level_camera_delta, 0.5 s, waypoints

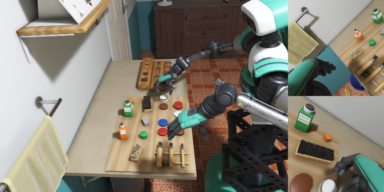R 58 780 1126, -1 100 -1, -93 0 38, 62, tips 15 8 124, 24 86 126, 6 85 125, -10 40 66, -21 39 59. L 110 594 585, 0 100 0, 97 0 -26, 96, tips 15 12 123, 21 -106 124, 4 -106 125, -13 -107 122, -28 -104 102. Base. Camera 857, -5 58 81, 100 8 0

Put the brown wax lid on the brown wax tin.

R490510445501496500501t500500500i500500500m500500500r500500500l500500500 L500500500500500500500 B500500500
